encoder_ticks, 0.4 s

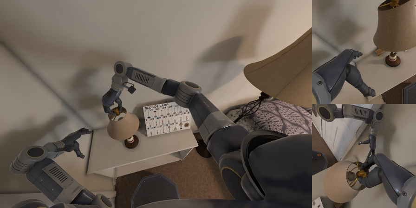R joints -3 78 -71 50 102 -82 -67, 489 123 466, 0 -1 -100, -45 90 0, 20, tips 14 26 124, 24 61 126, 6 61 126, -10 40 63, -21 39 57. L joints 19 4 23 111 32 -94 -35, 394 317 343, -2 -21 -98, -100 9 0, 96, tips 15 22 117, 21 -115 120, 4 -117 119, -12 -117 115, -28 -113 96. Torso joints 820. Base. Camera 110 -14 936, 62 -15 -77, -23 -97 0
2012,2936,1246,2621,3208,1118,1289,20,14,26,124,24,61,126,6,61,126,-10,40,63,-21,39,57,2264,2099,2306,3306,2415,981,1653,96,15,22,117,21,-115,120,4,-117,119,-12,-117,115,-28,-113,96,820,0,0,2048

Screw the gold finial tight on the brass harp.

2141,2924,1154,2914,2978,1345,1912,5,16,38,121,23,54,123,6,55,124,-10,40,59,-20,40,54,2264,2100,2306,3304,2414,981,1653,96,15,22,117,21,-118,117,4,-117,119,-12,-116,115,-28,-113,95,820,0,0,2048
